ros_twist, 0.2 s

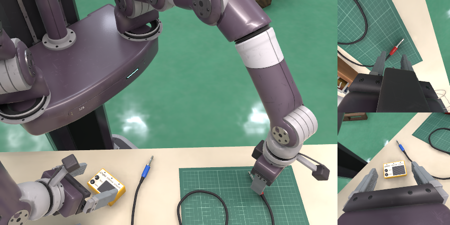R 287 -182 80, -3 73 -68, 100 5 1, 94. L 565 97 57, -1 1 -100, 1 100 1, 44. Base. Camera 634 -313 749, -42 46 -78, 73 68 0

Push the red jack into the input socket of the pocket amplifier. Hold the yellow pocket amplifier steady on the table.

right_twist: {linear: {x: -0.007, y: 0.044, z: -0.075}, angular: {x: 0.00, y: 0.00, z: 0.00}}
right_gripper: {position: 0.094}
left_twist: {linear: {x: 0.003, y: -0.010, z: -0.068}, angular: {x: -0.03, y: -0.02, z: -0.04}}
left_gripper: {position: 0.044}
cmd_vel: {linear: {x: 0.000, y: 0.000}, angular: {z: 0.00}}
